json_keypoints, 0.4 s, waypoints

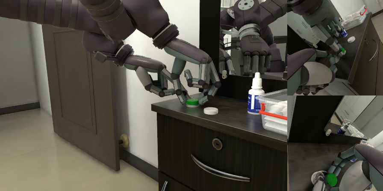R 677 -434 640, 4 -2 -100, 42 -91 4, 26, tips 15 21 139, 24 60 141, 7 63 141, -9 32 70, -22 32 62. L 683 -336 612, 10 -25 -96, -39 88 -27, 0, tips 35 -88 105, 30 -120 139, 5 -31 67, -9 -29 61, -21 -31 56. Camera 92 -680 789, 81 54 -21, 55 -84 -4
{"right": {"points": [672.5, -431.1, 760.1, 667.8, -412.9, 639.4, 687.1, -454.3, 641.1], "thumb": [15.5, 20.6, 139.4], "index": [23.6, 60.0, 141.2], "middle": [6.7, 62.6, 140.9], "ring": [-8.8, 32.2, 70.2], "little": [-21.9, 31.9, 62.3]}, "left": {"points": [671.0, -305.9, 728.0, 679.1, -327.3, 609.8, 686.8, -345.0, 615.2], "thumb": [35.0, -88.3, 105.5], "index": [30.2, -120.2, 139.1], "middle": [5.4, -31.3, 67.3], "ring": [-9.1, -29.1, 61.1], "little": [-21.1, -30.9, 55.8]}}

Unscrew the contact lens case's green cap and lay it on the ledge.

{"right": {"points": [673.0, -431.0, 759.8, 672.3, -421.3, 639.4, 683.7, -445.6, 640.4], "thumb": [17.4, 48.8, 131.3], "index": [21.7, 47.6, 135.5], "middle": [5.5, 47.0, 134.6], "ring": [-8.8, 32.2, 66.2], "little": [-21.9, 31.9, 59.3]}, "left": {"points": [671.1, -308.4, 708.1, 675.8, -320.5, 588.4, 683.6, -338.5, 592.2], "thumb": [34.9, -88.3, 106.2], "index": [26.1, -87.7, 146.7], "middle": [5.4, -31.3, 68.2], "ring": [-9.2, -29.1, 61.0]}}
